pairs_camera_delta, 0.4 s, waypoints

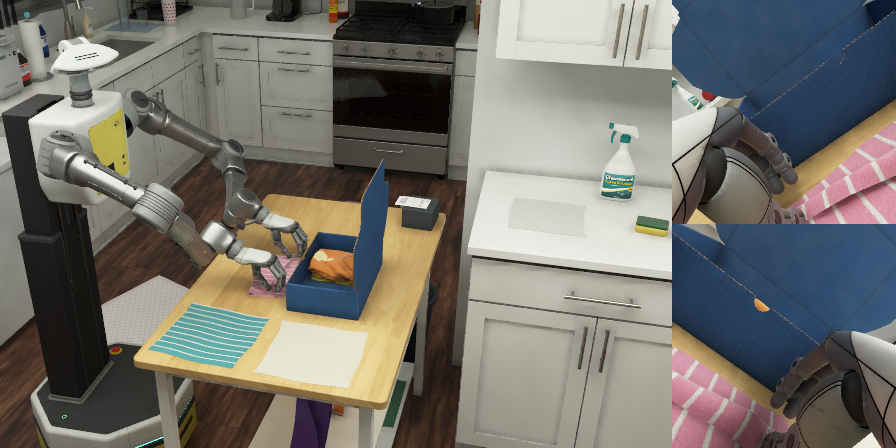R -187 185 2341, 33 88 35, 91 -20 -36, 22, tips 15 31 134, 25 70 136, 7 69 136, -11 70 131. L -136 95 2519, 33 88 35, -91 20 35, 22, tips 15 -32 134, 25 -70 135, 7 -70 135, -11 -70 132. Base. Camera 1245, 0 -89 -45

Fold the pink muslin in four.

R: position x=+20 y=+1 z=-5 rotation rx=+0.0 ry=+0.0 rz=-0.1 grip=+1 thumb thumb_x=+0 thumb_y=+0 thumb_z=+0 index index_x=+0 index_y=+0 index_z=+0 middle middle_x=+0 middle_y=+0 middle_z=+0 ring ring_x=+0 ring_y=+0 ring_z=+0 | L: position x=+20 y=+1 z=-5 rotation rx=+0.0 ry=+0.0 rz=-0.1 grip=+1 thumb thumb_x=+0 thumb_y=+0 thumb_z=+0 index index_x=+0 index_y=+0 index_z=+0 middle middle_x=+0 middle_y=+0 middle_z=+0 ring ring_x=+0 ring_y=+1 ring_z=+0 | base forward=+0 left=+0 turn_left=+0.0
